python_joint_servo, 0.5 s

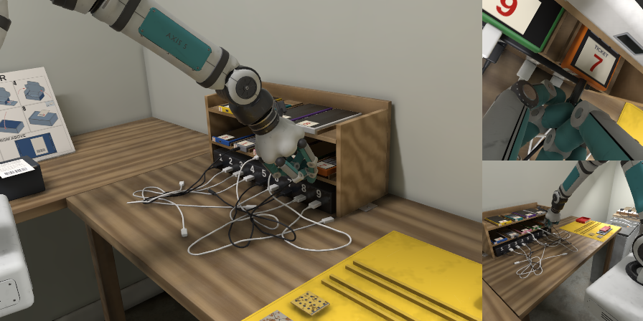R joints 5 23 106 0 18 96, 708 -60 84, 54 -5 -84, -17 -98 -5, 6, tips 0 -9 143, -21 7 90, 6 9 148, 13 3 115, 8 -7 116. Torso joints 549. Base. Camera 165 -794 459, 45 83 -34, 86 -50 -7
arm.servo_j([0.093, 0.409, 1.846, -0.008, 0.315, 1.671])
arm.gripper.move(0.006)
arm.move_thumb(0.000, -0.009, 0.143)
arm.move_index(-0.021, 0.007, 0.090)
arm.move_middle(0.006, 0.009, 0.148)
arm.move_ring(0.013, 0.003, 0.115)
arm.move_little(0.008, -0.007, 0.116)
torso.move(0.549)
base.move(0.000, 0.000, 0.000)

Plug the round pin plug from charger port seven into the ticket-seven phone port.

arm.gripper.move(0.015)
arm.move_thumb(0.000, -0.019, 0.145)
arm.move_index(-0.020, 0.006, 0.093)
arm.move_middle(0.011, 0.011, 0.148)
arm.move_ring(0.012, -0.002, 0.110)
arm.move_little(0.011, -0.002, 0.111)
